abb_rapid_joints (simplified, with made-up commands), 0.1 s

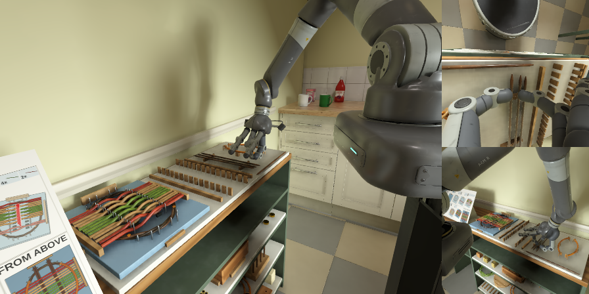R joints 81 50 27 105 -17 49 -136, 373 -362 55, 15 34 -93, 37 85 38, 9, tips 0 -17 158, 30 122 159, 0 15 160, -30 124 157. Torso joints 838. Base. Camera 309 518 390, 20 -93 -31, -98 -20 -4
MoveAbsJ [81.0,49.8,27.3,105.0,-17.3,49.4,-136.2], v10, fine, tool0;
g_MoveTo 9.0;
Set_thumb [0.0,-17.3,157.8];
Set_index [30.3,122.1,159.3];
Set_middle [0.0,15.0,160.1];
Set_ring [-30.3,124.5,157.1];
Set_torso [838.2];
Set_base [0.0,0.0,0.0];

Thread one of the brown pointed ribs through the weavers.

MoveAbsJ [81.0,50.1,27.2,104.9,-17.4,49.0,-136.1], v20, fine, tool0;
g_MoveTo 9.1;
Set_thumb [0.0,-17.4,157.7];
Set_index [30.3,125.6,155.9];
Set_middle [0.0,15.1,160.1];
Set_ring [-30.3,124.3,157.3];
